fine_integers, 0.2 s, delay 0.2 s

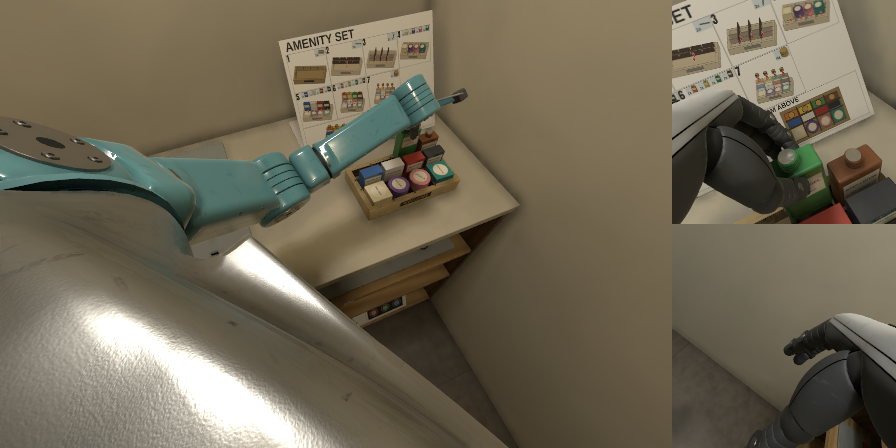R 138 -320 732, 0 0 -100, 88 -48 0, 96, tips 15 -12 123, 21 106 124, 4 106 125. L 635 276 986, 37 -18 -91, -46 -89 -1, 22, tips 16 -28 124, 24 -65 125, 7 -65 125. Base. Head 40 58. Camera 86 44 1469, 40 34 -85, 65 -76 0
13812,-32034,73157,-27008,-16040,73,9600,1504,-1204,12307,2121,10565,12425,405,10633,12532,63548,27613,98616,29022,-7033,6226,2155,1580,-2839,12402,2423,-6498,12513,667,-6489,12518,0,0,0,7016,10159

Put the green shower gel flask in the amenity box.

13826,-32034,73169,-27008,-16039,71,9600,1500,-1198,12309,2123,10560,12426,403,10630,12534,63580,27373,97888,28978,-6996,6136,654,1754,-4806,11734,2279,-5535,12233,621,-5426,12114,1,-10,3,6994,10155
